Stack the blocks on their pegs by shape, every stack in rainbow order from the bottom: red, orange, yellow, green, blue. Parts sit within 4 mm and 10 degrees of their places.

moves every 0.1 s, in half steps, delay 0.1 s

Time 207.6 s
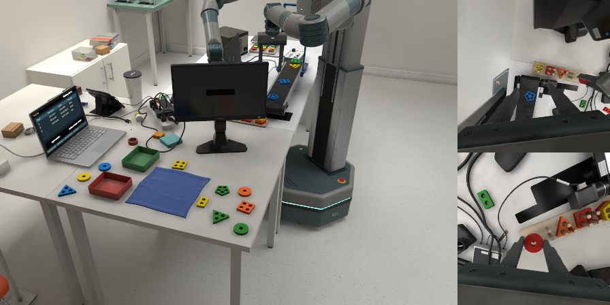C534 R483733708500600500564500423050e480620780 L548684694500600500400500498078e578613615

R501506504
R502510503
R501512502e504508495
R503512501e504508492
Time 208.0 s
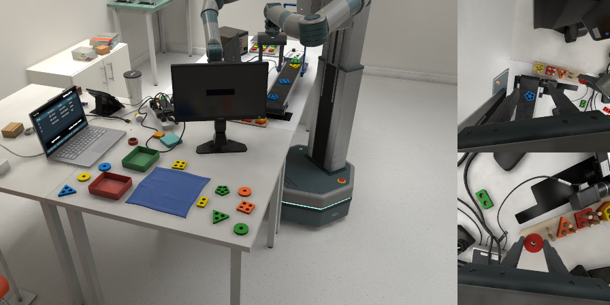C534 R483734709501600498564498423050e480621782 L548684694500600500400500498078e578613615

R503512501e504508492
R503512501e504510492
R501512502498500501500
R501512502
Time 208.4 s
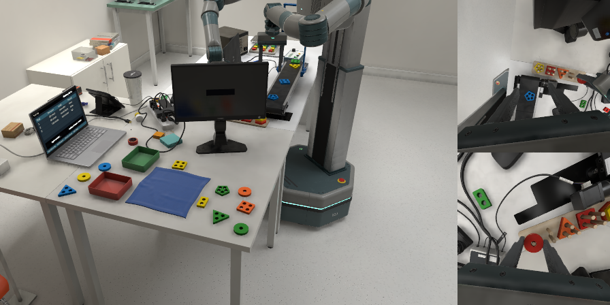C534 R483737709501600498564498423050e480622781 L548684694500600500400500498078e578613615

R501512502
R501512502
R503512501
R501512502
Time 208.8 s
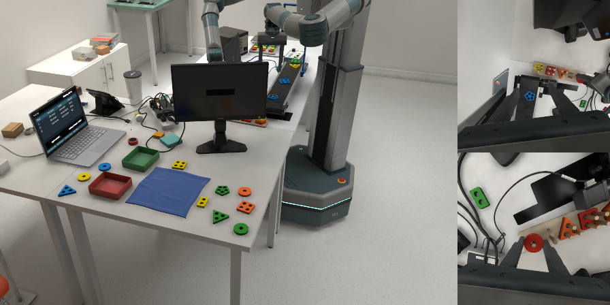C534 R483739709500600498564498423050e481624781 L548684694500600500400500498078e578613615

R501512502
R501512502
R503512501
R503512501
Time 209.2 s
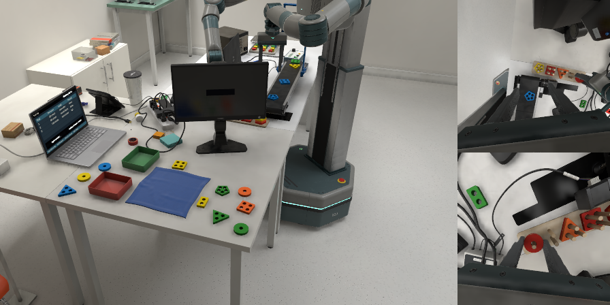C534 R483742709500600498564498423050e481625780 L548684694500600500400500499078e578613615

R501512502
R501512502
R501512502
R501512502
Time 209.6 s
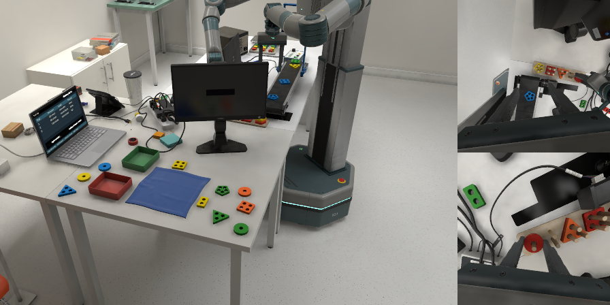C534 R483744709500600498564498423050e482627780 L548684694500600500400500498078e578613615

R502512503
R501512502500500500510
R503510501500500500508
hold
